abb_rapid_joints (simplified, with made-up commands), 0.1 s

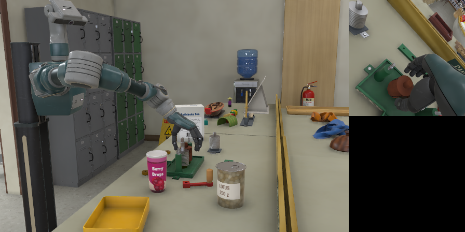R joints 105 49 -119 110 54 -56 77, 577 -155 74, 1 -1 -100, 100 -1 1, 60, tips 15 9 124, 21 84 126, 4 84 125, -12 91 121, -28 89 109. Torso joints 597. Camera 632 -1359 414, -8 98 -18, 100 8 -2
MoveAbsJ [104.9,48.7,-119.1,109.9,54.2,-55.9,76.7], v10, fine, tool0;
g_MoveTo 60.2;
Set_thumb [14.7,9.2,124.2];
Set_index [21.1,84.3,125.6];
Set_middle [3.9,84.4,125.2];
Set_ring [-12.4,90.5,121.4];
Set_little [-27.7,89.1,108.8];
Set_torso [597.4];

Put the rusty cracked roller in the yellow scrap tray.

MoveAbsJ [104.0,48.9,-118.6,109.6,53.8,-55.9,76.6], v40, fine, tool0;
g_MoveTo 60.5;
Set_thumb [14.6,9.4,124.2];
Set_middle [3.8,84.4,125.8];
Set_ring [-12.4,85.5,121.4];
Set_little [-27.6,87.5,109.0];
Set_torso [599.7];
